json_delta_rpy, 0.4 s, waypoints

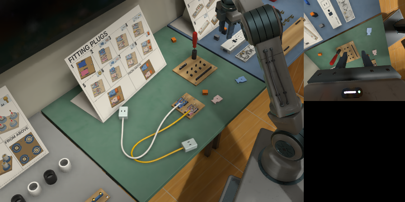R 423 -388 977, 0 0 -100, -80 61 0, 44. Base. Camera 147 788 1932, 30 -57 -76, -90 -44 -2

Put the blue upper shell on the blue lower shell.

{"arm": {"position": {"x": -85.0, "y": 13.1, "z": -32.9}, "rotation": {"roll": -0.1, "pitch": 0.3, "yaw": -3.2}}}
